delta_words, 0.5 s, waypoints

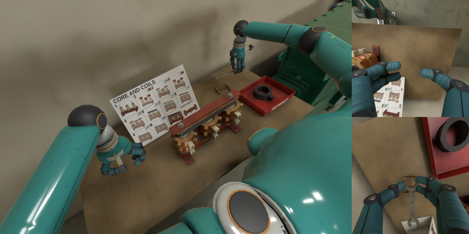R 264 613 818, 2 100 1, 30 1 -96, 22, tips 0 -20 145, 12 20 146, -12 18 146. L -227 472 199, 0 100 -2, -86 -1 -51, 34, tips 0 26 129, 12 -25 131, -12 -25 130. Base. Camera 755, -12 77 63, 99 16 0

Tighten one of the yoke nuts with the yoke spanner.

R right 7 up 118 near 15 cw 1 close 15t500532483i500473489m500474488 L right 0t500500500i500499500m500500500 B500500500
